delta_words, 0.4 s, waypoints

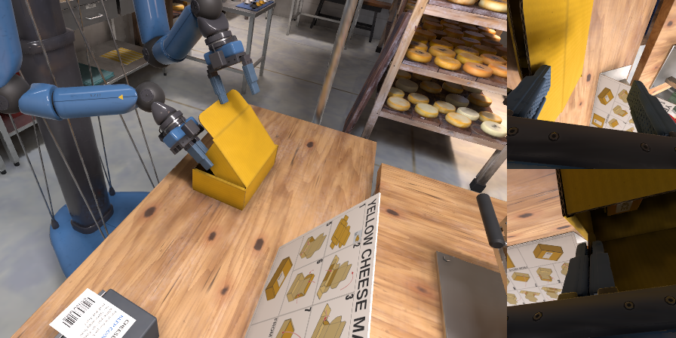R -50 532 654, 73 59 -35, 44 -2 90, 6. L 9 380 766, 44 83 -34, 76 -55 -35, 93. Base. Camera 643, 8 63 77, 99 -13 0

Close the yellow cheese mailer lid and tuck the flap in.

R right 1 up 1 tipaway 0 open 15 L down 1 tipaway 0 open 1 B500500500
